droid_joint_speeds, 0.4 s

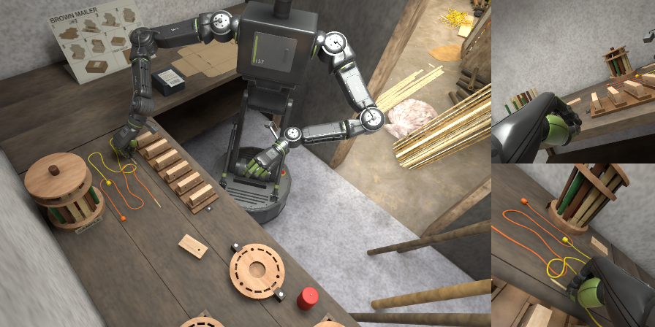R joints 50 71 -71 94 38 -59 78, 493 -471 15, 0 1 -100, 78 -62 0, 0, tips 15 43 124, 17 51 125, 6 44 69, -10 41 61, -21 40 55. L joints 57 41 -93 110 156 37 -73, 497 6 74, 40 -49 -78, -77 28 -57, 0, tips 16 -41 124, 24 -50 125, 6 -50 125, -10 -41 60, -22 -40 55. Torso joints 456. Base. Camera 1202 59 1001, -63 -6 -77, -20 97 9

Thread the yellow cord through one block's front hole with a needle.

[-0.08, 0.18, 0.00, 0.02, 0.06, 0.17, -0.04, 1.00, 0.000, 0.000, 0.000, 0.000, 0.000, 0.000, 0.000, 0.000, 0.000, 0.000, 0.000, 0.000, 0.000, 0.000, 0.000, 0.00, 0.00, 0.00, 0.00, 0.00, 0.00, 0.00, 1.00, 0.000, 0.000, 0.000, 0.000, 0.000, 0.000, 0.000, 0.000, 0.000, 0.000, 0.000, 0.000, 0.000, 0.000, 0.000, 0.000, 0.000, 0.000, 0.000]
